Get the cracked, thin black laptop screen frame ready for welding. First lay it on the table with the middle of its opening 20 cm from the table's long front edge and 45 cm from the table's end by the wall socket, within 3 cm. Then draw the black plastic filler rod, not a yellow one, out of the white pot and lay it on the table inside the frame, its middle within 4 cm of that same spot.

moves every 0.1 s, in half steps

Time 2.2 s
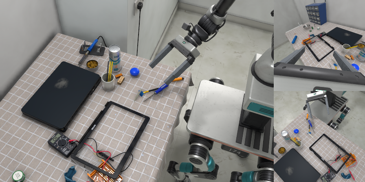C553 R535718437432555452462529588128e613597456

R500500500500500500460
R496506493502496500460
R492518479506492499460
R481538457512482497460
R469558431518472496464
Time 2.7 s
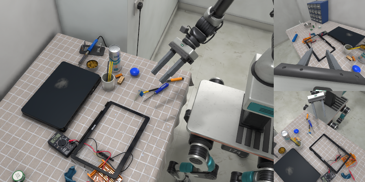C553 R533721434434557451458526587048e611598455

R461576412522464497500
R456586401524458497500
R454590397526456497500
R453590395528456496500
R453590395528456496500
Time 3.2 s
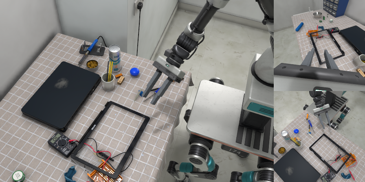C553 R525737415450567445436514575044e596607451

R454592397528456496500
R454592399528456496500
R456594401528456496500
R458592407528458496500
R461588414526462497500
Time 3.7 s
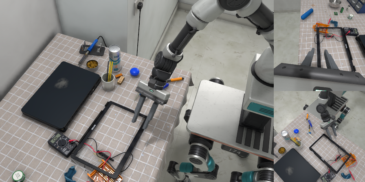C553 R516755396469578446417505555044e582621440

R467576431522468497500
R477558448516476499500
R485538468510484500500
hold
hold
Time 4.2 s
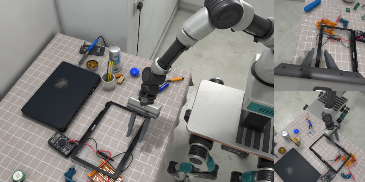C553 R513764388477583450410501543044e576631430

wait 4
R500500500
hold
hold
R497510495
R495522487e489520488
R492536479e485532485
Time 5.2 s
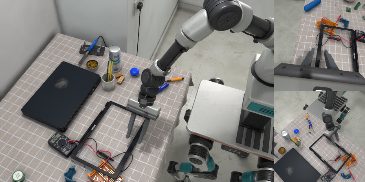C553 R512766387477583450410501543044e575632430

R489542476e482538483
R491540477
R492532481
R496520489
hold
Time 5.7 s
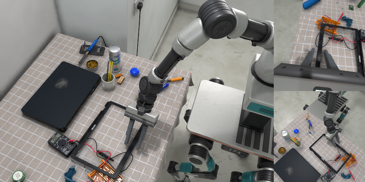C553 R511772383477583450410501543044e572638427

hold
hold
hold
R500500500500500500471
hold
hold
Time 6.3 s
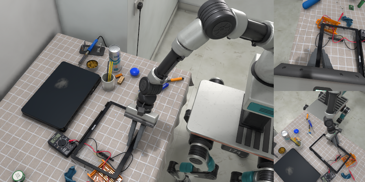C553 R510773383477583450410501543020e572638427

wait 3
R500490500
R500470500
R496450501500508500500
R490436502500522500500
R484440503502538498500
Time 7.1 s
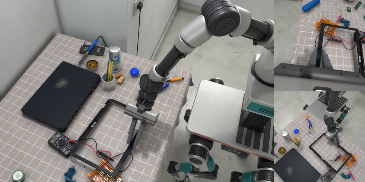C553 R510767383475583450411501546020e575634427

R482458504502548498500
R480476502502552498500
R480492504502554498500e517482482
R481498506502554498500
R483502506502554498500
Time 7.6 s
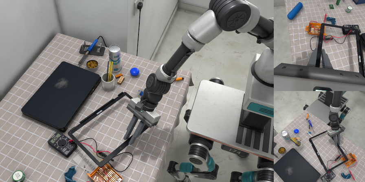C553 R506762384462584461431502573020e579628424

R481502508502554500500
R481502508502554500500
R481502508502556500500
R481500508503556497500
R483500506502556498500
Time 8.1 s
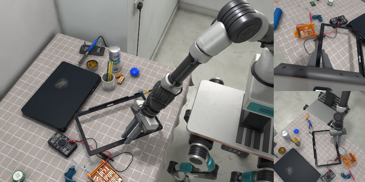C553 R503762385452585478461502592020e584628411

R483500506503556497500
R485502505502554500500
R485502507502554500500
R485504507502554500500
R487506507502556498500e505526464
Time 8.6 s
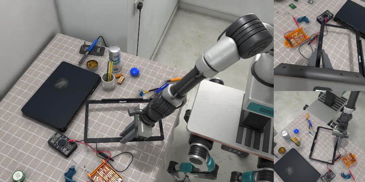C553 R500763387449586497497502600020e588631399

R487514507502556498500e495532475
R487524507502554498500e484540483
R489542506502548500500e481554479
R491562506502536500500e480566476
R495568503502522500500e484566475
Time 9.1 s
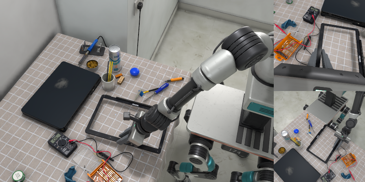C553 R498768388452587515530501595020e586639394

R498558502
R498540500
R500522500
hold
hold
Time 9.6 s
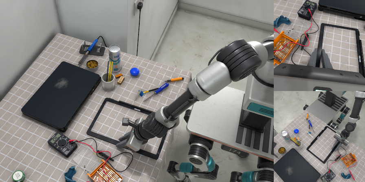C553 R497776388453587517534500594020e584647392

hold
R500500500500500500510
R500500500500500500509
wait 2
R500498500
R502482500
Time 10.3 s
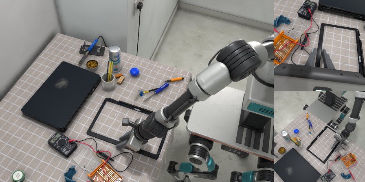C553 R497776388453587517534500594029e584647391

R505464503498502500500
R505436525495504505500
R504420556491506508500
R497416591488508513500
R492426616487510515500
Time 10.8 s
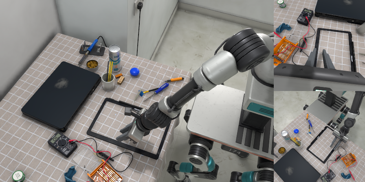C553 R498767392451586516536503593029e588637394

R487438632485512517500
R486446636483514518500
R485448640483514518500
R483448641484514520500
R483450643484514520500
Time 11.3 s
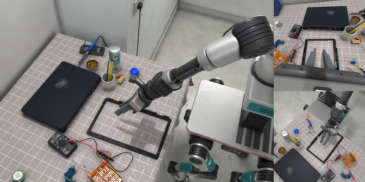C553 R495755417443581511542517589029e591629397

R483450643484514520500e484486538
R483450643484514520500
R482450645484512520500
R482454645484512520500
R480460645484512520500
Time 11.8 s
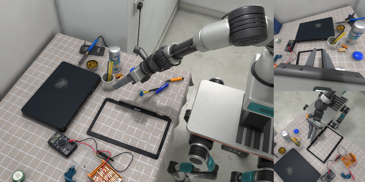C553 R492746444434574508546532583029e587627407

R478466646482514520500
R474474645482514520500
R472486637484514520500e452528584
R471498625486512519500e453538576
R476508597489510515500e459542558
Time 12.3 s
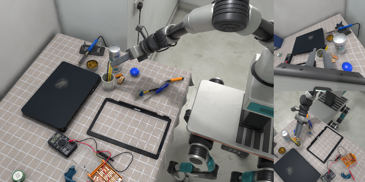C553 R487741473424565506548549573029e578629423

R480512570492506510500
R486510540495504507500
hold
R497502507498502502500
hold
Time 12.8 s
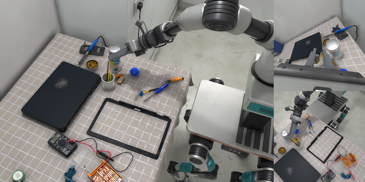C553 R484742482421562506548554570029e574634429

hold
hold
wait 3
R489508504500500500485
R479516508
R472522512
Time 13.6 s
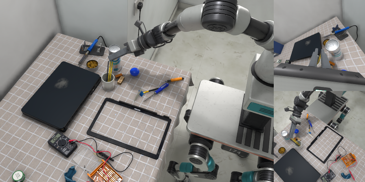C553 R482744483422562506548554569014e574635430

R471524510
R475520505
R480518504
hold
hold
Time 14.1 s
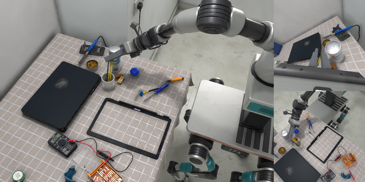C553 R478747484421562506548554569014e571639432

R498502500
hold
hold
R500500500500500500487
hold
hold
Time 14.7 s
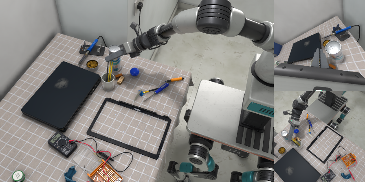C553 R478747484421562506548554569003e571639432

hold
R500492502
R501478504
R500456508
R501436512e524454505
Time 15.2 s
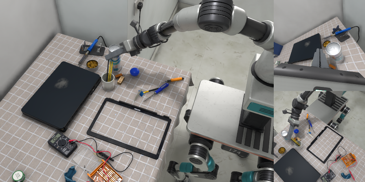C553 R478744485421562506548554569003e572637432

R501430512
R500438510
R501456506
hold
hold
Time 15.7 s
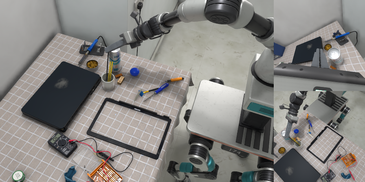C553 R478734486421562506548554569003e576630433

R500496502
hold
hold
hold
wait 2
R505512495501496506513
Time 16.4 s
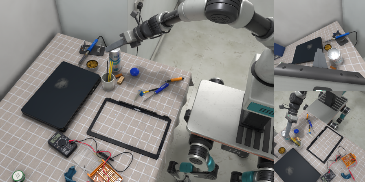C553 R478734486421562506548554569000e576629434

R510526490504490511500
R515544485506486519500
R515552483509482523500
R507554486508486519500
R498550492505490515500
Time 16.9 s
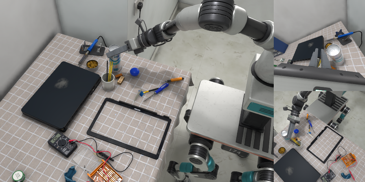C553 R481741484415553502536556575013e572638432

R487538497
R481530498e484538501
R479520498e489528498
R483514497
hold
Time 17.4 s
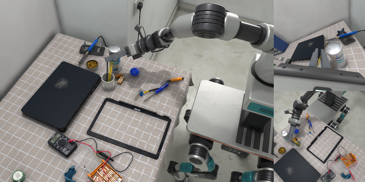C553 R478747483413550500533556576013e568645432

hold
R498500500
R498500500
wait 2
R500500500500500500487
hold
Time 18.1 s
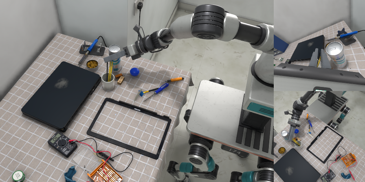C553 R477747483413550500533556576007e568646432

hold
hold
R500498500
R501484504
R499468506
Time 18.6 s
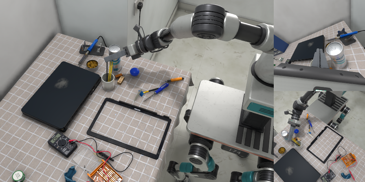C553 R477746483413550500533556576002e568646432

R500446510
R501432512e521448504
R501434512e521452504
R502446510e519460502
R501466506e513476501
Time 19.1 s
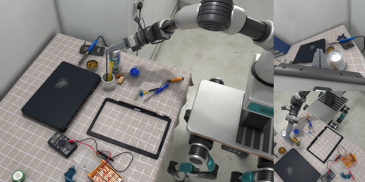C553 R477736485413550500533556576002e572637433

hold
hold
hold
hold
R500476500500500500506
R503452493502498498500
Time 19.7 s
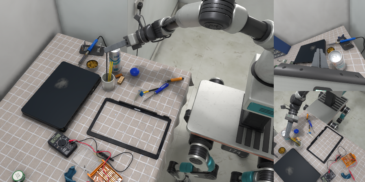C553 R477733486413550500533556576002e573636433

R515442464509488494500
R530450428516476486500e543438464
R541476397521466483500
R550500379524462479500
R553516374526460478500
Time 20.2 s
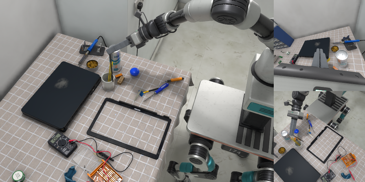C553 R482726473418557493525546585002e580625427

R556526369526458478500
R556530369526458478500e538474441
R556530371526458478500e540478440
R556530371526458478500e541480442
R559530373528458478500e544478446
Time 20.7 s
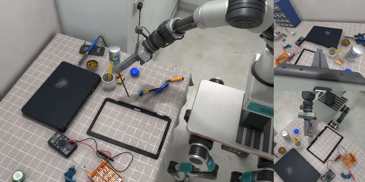C553 R493731449430570484506528596002e588620416

R557528373526458478500e544480450
R555530376528458476500e543484450
R550532381526460476500e537492451
R547536384528460478500
R538544392526458478500
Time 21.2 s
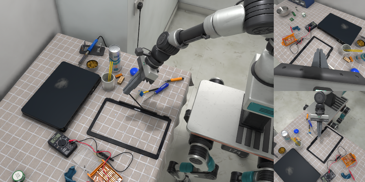C553 R503737425446582480482512598002e595617406

R527554398526458478500
R508568414524462480500
R487578429521468483500
R462584445514478489500e456586456
R443586455
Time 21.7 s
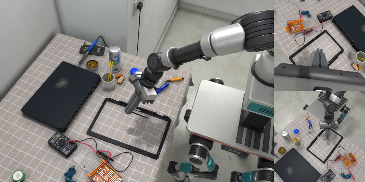C553 R504749409462591483461501592002e593627397

R434590461
R434596467500498502500
R443606473498500502506
R455606479e453594502
R468590486
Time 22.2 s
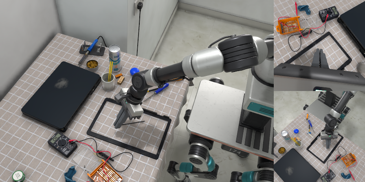C553 R493767403463591483458500591003e583645395

R482568492499500504500
R489542496
hold
hold
hold
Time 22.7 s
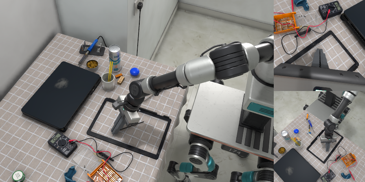C553 R490776402462591483458500591003e580652395

hold
R500502500498500500528
hold
hold
hold
